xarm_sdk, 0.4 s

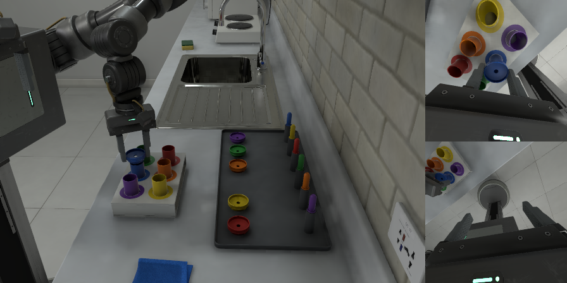R 296 -113 342, 0 0 -100, 0 -100 0, 110. L 397 120 110, 0 0 -100, -71 -71 0, 49. Base. Camera 909 -556 606, -35 80 -49, 92 40 -2
right.set_servo_cartesian([295.6, -113.1, 342.1, -179.9, 0.0, 0.0])
right.set_gripper_position(850)
left.set_servo_cartesian([397.1, 120.0, 109.7, -180.0, 0.0, -45.2])
left.set_gripper_position(378)
base.move(0.0, 0.0, 0.0)

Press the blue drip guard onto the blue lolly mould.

right.set_servo_cartesian([295.8, -113.2, 342.0, -179.9, 0.0, 0.0])
left.set_servo_cartesian([397.4, 120.1, 85.9, -180.0, 0.0, -45.1])
left.set_gripper_position(190)
base.move(-0.1, 0.0, 0.0)
